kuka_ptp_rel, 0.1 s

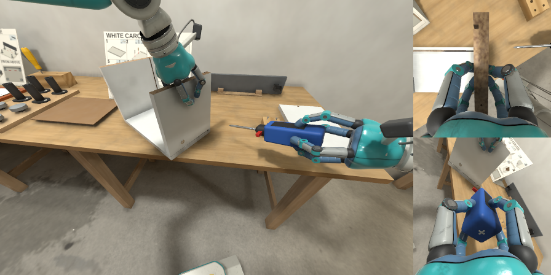R joints 62 76 -137 133 105 65 49, 317 -269 136, 79 54 -30, 54 -84 -7, 34, tips 0 -24 122, 23 0 122, 0 24 122, -25 0 122. L joints 77 18 -75 80 -112 61 -22, 498 -70 166, 25 -35 -90, -23 -93 30, 18, tips 0 15 122, 17 0 123, 0 -17 122, -16 0 122. Torso joints 526. Base. Head -15 42. Camera 155 -21 327, 72 -19 -67, -26 -97 0

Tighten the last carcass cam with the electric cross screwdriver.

R: PTP_REL {A1 -6.32, A2 -4.45, A3 4.67, A4 -3.49, A5 -2.20, A6 2.37, A7 5.57}
R: GRIP(19.9)
L: PTP_REL {A1 -0.09, A2 -0.01, A3 -0.03, A4 -0.10, A5 -0.01, A6 -0.10, A7 -0.10}
L: GRIP(3.3)
